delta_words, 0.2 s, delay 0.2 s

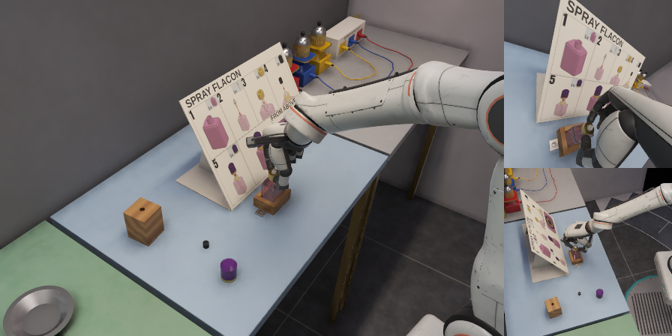R 75 720 853, 0 100 0, -21 0 98, 15, tips 23 40 155, 26 90 156, 9 63 99, -14 58 89, -31 58 80. Camera 800, 2 63 78, 100 -2 0

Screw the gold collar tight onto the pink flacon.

R right 0 close 11t485509500i514492500m500500500r500500500l501500499
